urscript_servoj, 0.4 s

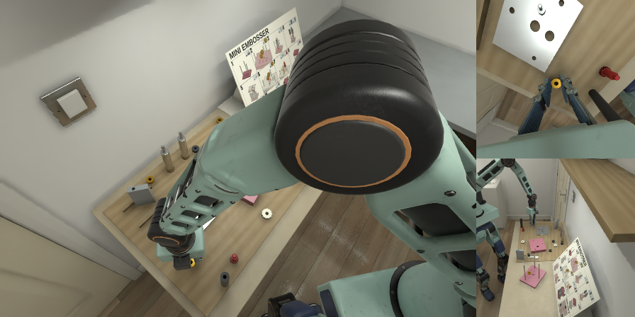R joints -59 48 6 107 -11 25 76, 231 425 38, 0 0 -100, -5 -100 0, 22. Torso joints 432. Base. Camera 68 356 743, 54 -14 -83, -18 -98 4
servoj([-1.0369, 0.8445, 0.1108, 1.8647, -0.1855, 0.4428, 1.3245])
rq_move(214)
set_torso([0.432])
set_base([0.000, 0.000, 0.0000])

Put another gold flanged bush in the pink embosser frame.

servoj([-1.0117, 0.7801, 0.1220, 1.8938, -0.1784, 0.4785, 1.3032])
rq_move(255)
set_base([0.000, 0.000, 0.0001])
